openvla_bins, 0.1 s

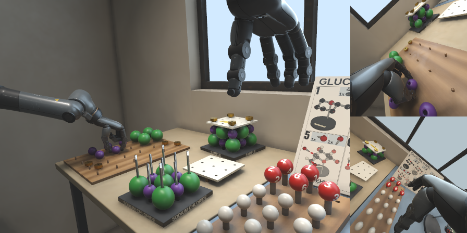R 129 -51 377, 8 98 20, 80 -18 57, 96, tips 17 -13 122, 29 106 123, 6 107 125, -18 107 121. L -228 121 965, 8 98 20, -85 17 -49, 15, tips 16 -23 123, 25 -66 125, 6 -44 73, -13 -40 65. Base. Camera 329, -8 -98 -20

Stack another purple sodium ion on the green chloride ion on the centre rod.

128 128 128 128 128 128 255 128 128 128 128 128 128 128 128 128 128 128 128 128 128 128 128 128 128 0 128 128 128 128 128 128 128 128 127 128 128 127 128 128 128
